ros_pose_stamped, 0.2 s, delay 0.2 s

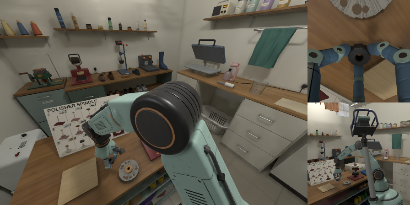R 426 207 61, 0 0 -100, -25 97 0, 30, tips 0 -22 146, 20 12 146, -20 11 146. Base. Camera 57 163 613, 72 -44 -54, -52 -85 0
pose: {position: {x: 0.4264, y: 0.2067, z: 0.0611}, orientation: {x: -0.124, y: 0.992, z: 0.002, w: 0.000}}
gripper: {position: 0.0299}
thumb: {thumb_x: 0.0000, thumb_y: -0.0224, thumb_z: 0.1460}
index: {index_x: 0.0205, index_y: 0.0117, index_z: 0.1461}
middle: {middle_x: -0.0199, middle_y: 0.0113, middle_z: 0.1461}
base: {forward: 0.0000, left: 0.0000, turn_left: 0.000}

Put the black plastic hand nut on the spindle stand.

pose: {position: {x: 0.4248, y: 0.1613, z: 0.1413}, orientation: {x: -0.195, y: 0.981, z: 0.003, w: -0.002}}
gripper: {position: 0.0151}
thumb: {thumb_x: 0.0000, thumb_y: -0.0072, thumb_z: 0.1396}
index: {index_x: 0.0018, index_y: 0.0010, index_z: 0.1365}
middle: {middle_x: -0.0014, middle_y: 0.0005, middle_z: 0.1364}
base: {forward: -0.0001, left: 0.0000, turn_left: 0.000}
